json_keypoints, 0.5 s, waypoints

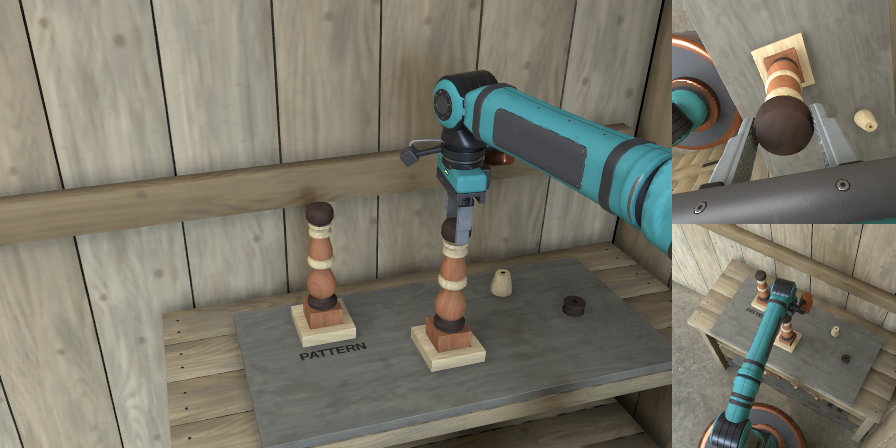R 482 263 1054, 0 0 -100, 96 27 0, 48. Camera -521 342 1602, 87 11 -48, 11 -99 -2
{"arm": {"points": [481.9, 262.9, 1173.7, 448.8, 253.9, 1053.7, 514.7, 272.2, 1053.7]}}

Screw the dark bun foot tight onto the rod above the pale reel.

{"arm": {"points": [482.3, 264.0, 1173.4, 461.9, 283.8, 1053.5, 502.1, 244.3, 1053.4]}}
